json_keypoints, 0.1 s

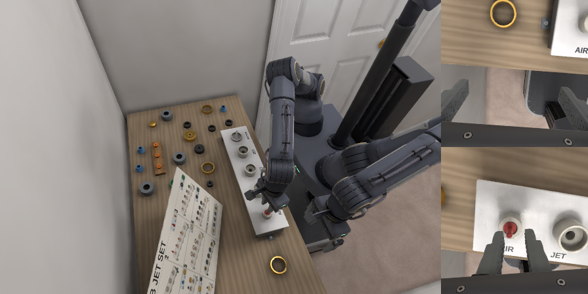R 385 222 950, 1 0 -100, 25 -97 0, 25. L 282 358 1007, 9 0 -100, 0 -100 0, 110. Base. Camera 648 570 1812, -16 -59 -79, -97 25 0
{"right": {"points": [383.4, 221.8, 1070.2, 379.3, 243.2, 950.1, 390.2, 200.1, 950.3]}, "left": {"points": [271.3, 358.5, 1126.4, 281.6, 293.4, 1006.9, 282.0, 423.4, 1006.8]}, "base": [0.0, 0.0, 0.000]}

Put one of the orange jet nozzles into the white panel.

{"right": {"points": [410.0, 187.4, 1074.5, 410.0, 214.9, 954.5, 420.8, 160.6, 954.8]}, "left": {"points": [271.6, 358.0, 1126.2, 281.8, 293.1, 1006.6, 282.2, 423.1, 1006.7]}, "base": [-0.2, 0.0, 0.000]}
